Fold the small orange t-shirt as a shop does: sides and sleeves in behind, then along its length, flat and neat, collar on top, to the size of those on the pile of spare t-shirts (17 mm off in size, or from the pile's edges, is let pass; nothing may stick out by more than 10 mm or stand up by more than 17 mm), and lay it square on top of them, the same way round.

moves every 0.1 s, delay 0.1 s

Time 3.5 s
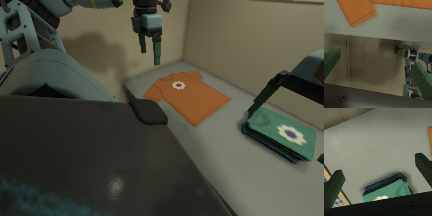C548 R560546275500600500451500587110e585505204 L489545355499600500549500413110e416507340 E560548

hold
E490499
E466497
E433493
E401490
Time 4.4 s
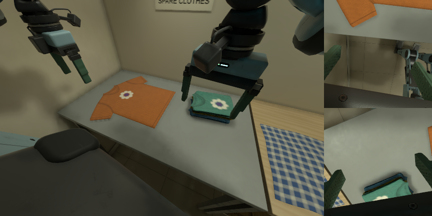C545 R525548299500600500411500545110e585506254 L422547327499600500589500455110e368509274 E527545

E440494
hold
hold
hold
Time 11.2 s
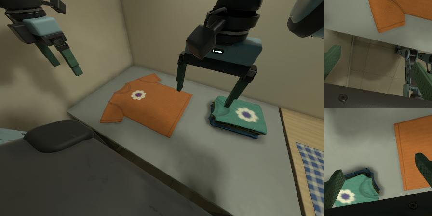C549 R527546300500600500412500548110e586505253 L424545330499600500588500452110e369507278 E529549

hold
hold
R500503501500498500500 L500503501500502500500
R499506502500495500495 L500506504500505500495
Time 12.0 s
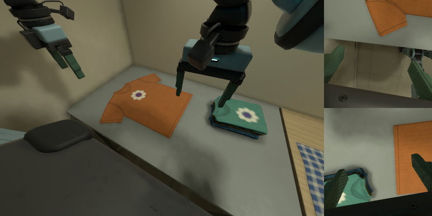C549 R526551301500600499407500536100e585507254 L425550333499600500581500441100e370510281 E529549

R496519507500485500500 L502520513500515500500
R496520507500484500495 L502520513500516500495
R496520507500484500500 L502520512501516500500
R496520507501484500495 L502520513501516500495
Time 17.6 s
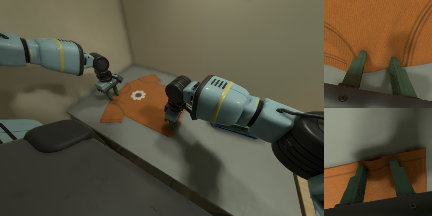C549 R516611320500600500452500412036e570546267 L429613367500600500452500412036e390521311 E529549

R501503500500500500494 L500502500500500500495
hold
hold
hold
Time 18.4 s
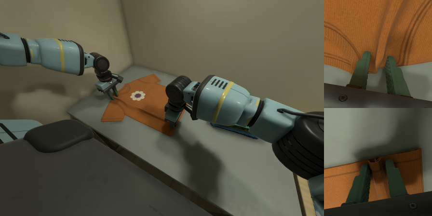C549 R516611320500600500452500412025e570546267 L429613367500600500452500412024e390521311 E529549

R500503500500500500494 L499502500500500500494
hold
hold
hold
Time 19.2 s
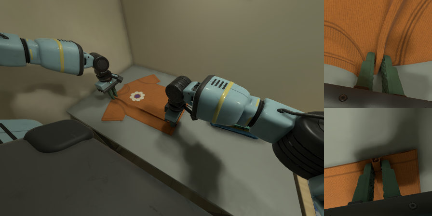C549 R516611320500600500452500412013e570546267 L429613367500600500453500412013e390521311 E529549

R500503500499500500493 L499503500500500500494
R500503500499500500493 L499503500500500500494
hold
hold
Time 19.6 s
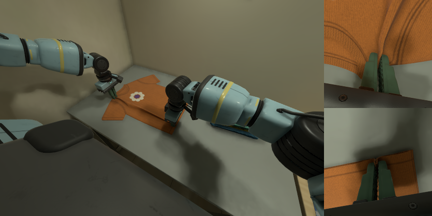C549 R516611320500600500452500412005e570546267 L429613367501600501452501412005e390521311 E529549

hold
hold
hold
hold
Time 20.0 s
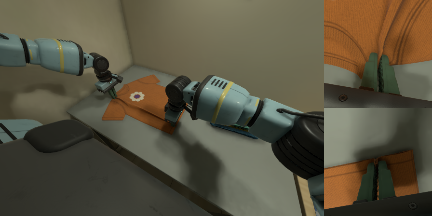C549 R516611320500600500452500412005e570546267 L429613367501600501452501412005e390521311 E529549

hold
hold
hold
hold
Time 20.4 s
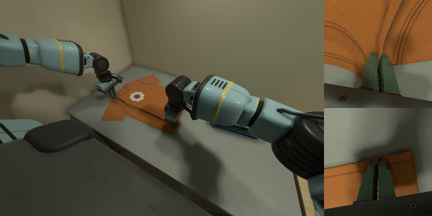C549 R516611320500600500452500412005e570546267 L429613367501600501452501412005e390521311 E529549

hold
hold
hold
hold
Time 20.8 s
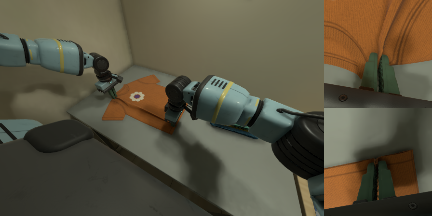C549 R516611320500600500452500412005e570546267 L429613367501600501452501412005e390521311 E529549

hold
hold
hold
hold
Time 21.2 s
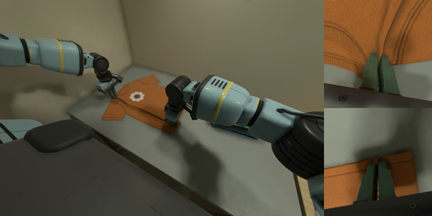C549 R516611320500600500452500412005e570546267 L429613367501600501452501412005e390521311 E529549

hold
hold
hold
hold
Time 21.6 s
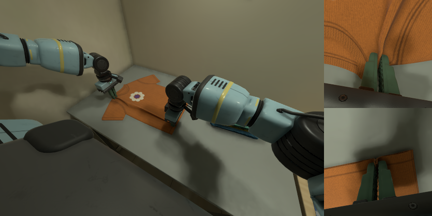C549 R516611320500600500452500412005e570546267 L429613367501600501452501412005e390521311 E529549

hold
hold
hold
hold
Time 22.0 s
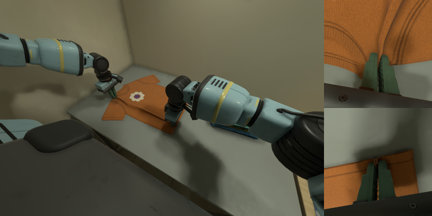C549 R516611320500600500452500412005e570546267 L429613367501600501452501412005e390521311 E529549

hold
hold
hold
hold
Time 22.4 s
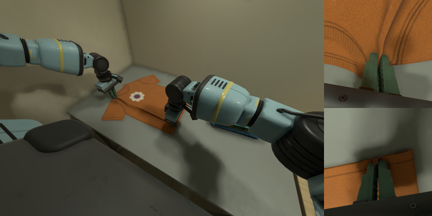C549 R516611320500600500452500412005e570546267 L429613367501600501452501412005e390521311 E529549

hold
hold
hold
hold
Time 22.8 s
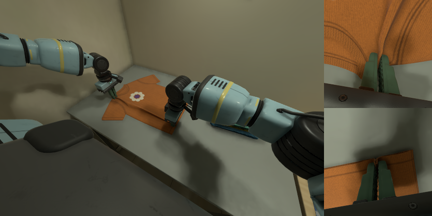C549 R516611320500600500452500412005e570546267 L429613367501600501452501412005e390521311 E529549

hold
hold
hold
hold
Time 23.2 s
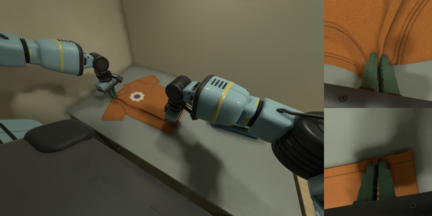C549 R516611320500600500452500412005e570546267 L429613367501600501452501412005e390521311 E529549

hold
hold
hold
hold
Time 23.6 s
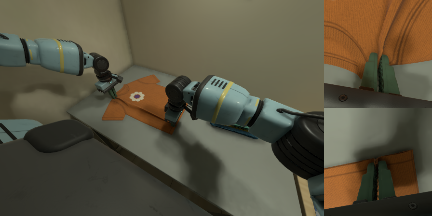C549 R516611320500600500452500412005e570546267 L429613367501600501452501412005e390521311 E529549

hold
hold
hold
hold
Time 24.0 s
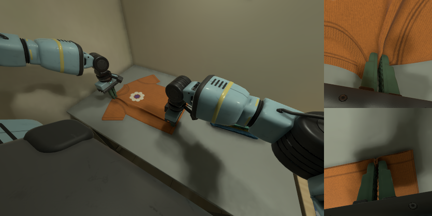C549 R516611320500600500452500412005e570546267 L429613367501600501452501412005e390521311 E529549

hold
hold
hold
hold
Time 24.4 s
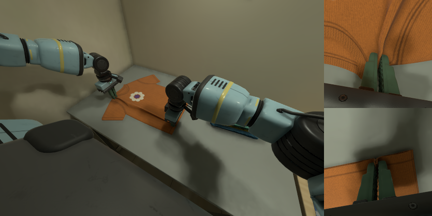C549 R516611320500600500452500412005e570546267 L429613367501600501452501412005e390521311 E529549

R501500501 L499499500
R501496501 L499495500
R502490502 L500490502
R502484502 L501485503
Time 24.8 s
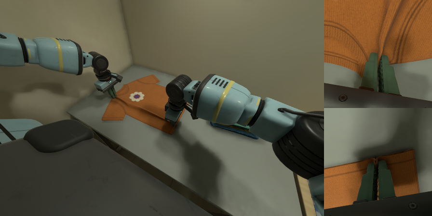C549 R516610320500600499452499412004e570545267 L429611367500600500453500412005e389521310 E529549

R503481503 L502481503
R503480504 L502480504
R504479504501500499500 L502480505
R504480505 L503480506
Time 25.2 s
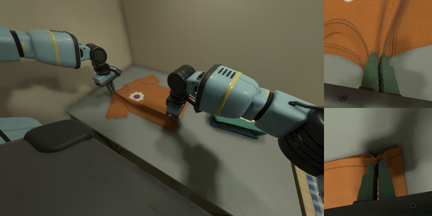C549 R517603322500600500452500412004e571541267 L430604368501600500453501412004e389519309 E529549

R505480506501500499500e500485499 L505480506501501500500
R506480507502500499500 L506480507502501499500
R507481508502500499500 L506480508503500499500
R507482508502501499500 L507481508503500499500
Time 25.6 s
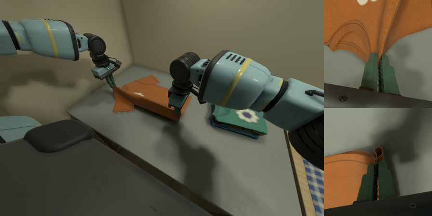C549 R519593325501600503452503412004e571536267 L432594372502600502452503412004e390516309 E529549

R507481509503500498500 L507481508503500498500
R508481509504500498500 L507481508503500498500
R507481509503500498500 L507481509503500499500
R507481509503500498500 L508482509503500499500
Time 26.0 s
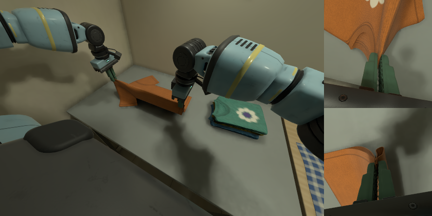C549 R523585328504600507452508413004e571531266 L435586375504600507452508413004e391513309 E529549

R507482509503500498500 L508482509503500498500
R508482509503500498500 L507482509503500498500
R508482509503500498500 L507481509503500498500
R508482509504500498500 L508482509504500498500
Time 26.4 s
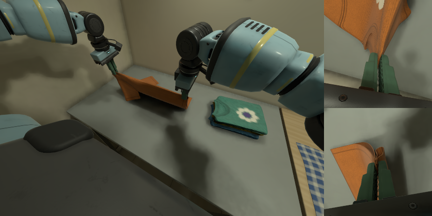C549 R526577332506599511453513413004e570527266 L438578379506599512452513413004e393510309 E529549

R507484509504500498500 L507484509504500498500
R507487508503500498500e498489498 L506486507503500499500
R505490506502500499500 L505490506502500499500
R503492504502500499500 L504493504
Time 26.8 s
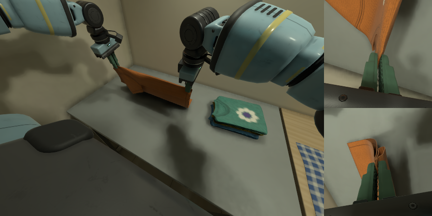C549 R529570336509598516453519414004e569523265 L442571383509598516453519414004e395508309 E529549

L501497502501500499500
hold
R500500500
hold
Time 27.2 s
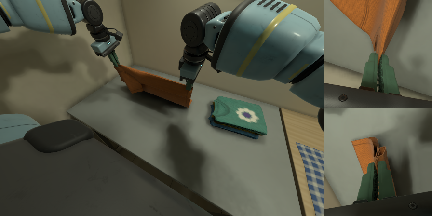C549 R529569337510598518453520414004e569522265 L442570384510598517453520414004e395508309 E529549

hold
hold
hold
hold
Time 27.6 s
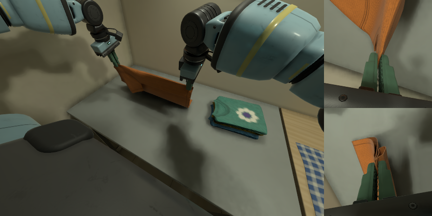C549 R530569337510598518453520414004e569522265 L442570384510598517453520414004e395508309 E529549

hold
hold
hold
hold
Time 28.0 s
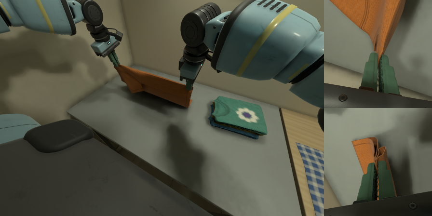C549 R529569337510598518453520414004e569522265 L442570384510598517453520414004e395508309 E529549

R500501498 L500501499
R499503496501500500500 L499503497501500500500
R498505494502500499500 L497505494502500499500
R496506492503500498500 L496506492503500499500
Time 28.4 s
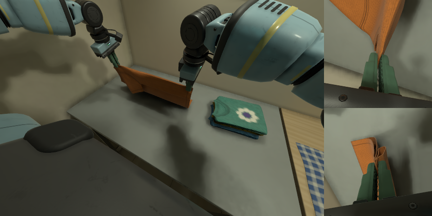C549 R529570336510598519453521414004e570522265 L442571383510598518453521414004e394508309 E529549

R495508491503500498500 L495508491503499499500
R495510489503500498500 L495510490503499498500
R495512488503500498500 L494512488503500498500
R495512487503500498500 L494513487504500498500
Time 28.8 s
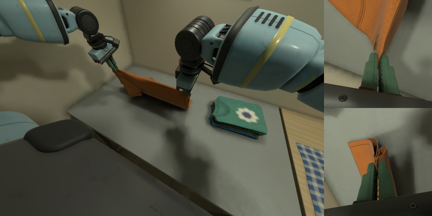C549 R527573332512597523454526415004e573523264 L440574379512597522454525415004e388511305 E529549

R494513487503500499500 L494513487504500498500
R494513488503500499500 L494513488503500498500
R495514488503500498500 L495514488503500499500
R495514487503500498500e503500499 L495514488502500499500
